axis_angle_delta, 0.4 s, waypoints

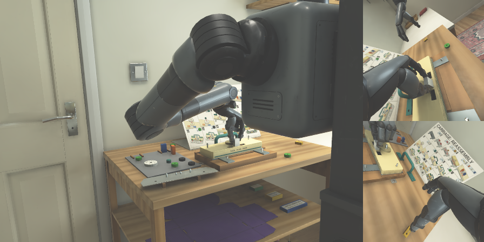R 499 -437 124, 0 0 -100, 85 53 -1, 96, tips 16 -9 123, 29 103 124, 6 103 125, -18 103 121. L 480 -135 84, 2 -2 -100, -23 97 -2, 8, tips 17 -29 123, 25 -63 125, 6 -45 63, -14 -42 56. Base. Camera -366 546 356, 87 -46 -18, -47 -88 -4

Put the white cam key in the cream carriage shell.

right position: 0.0 0.0 0.0; gripper: 9.5; thumb: 0.0 0.0 0.0; index: 0.0 0.0 0.0; middle: 0.0 0.0 0.0; ring: 0.0 0.1 0.0
left position: 0.0 0.1 -0.9; rotation: -0.61 -0.79 -0.05 0.1; gripper: 0.0; thumb: 0.5 -2.1 -0.7; index: -0.2 2.0 -0.8; ring: 0.0 0.0 0.0
base: 0.0 0.0 0.0
